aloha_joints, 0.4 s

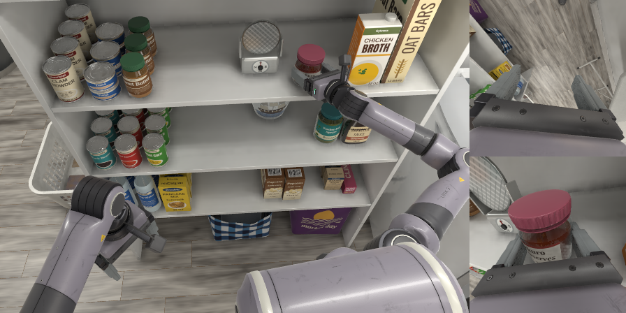R joints 100 99 -94 106 30 -34 -117, 499 -613 1203, 91 -38 -19, -39 -92 -4, 77. L joints 116 18 -87 81 -66 104 -110, 438 78 1214, -1 -1 -100, -7 100 -1, 94. Torso joints 436. Camera 99 144 1895, 41 -44 -80, -75 -67 -1
[2.026, 0.321, -1.524, 1.407, -1.152, 1.815, -1.919, 1.00, 1.753, 1.727, -1.638, 1.848, 0.532, -0.601, -2.037, 0.82, 0.436]

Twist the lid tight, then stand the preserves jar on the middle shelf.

[2.026, 0.323, -1.524, 1.410, -1.152, 1.815, -1.918, 1.00, 1.754, 1.726, -1.635, 1.855, 0.531, -0.607, -2.035, 0.71, 0.436]
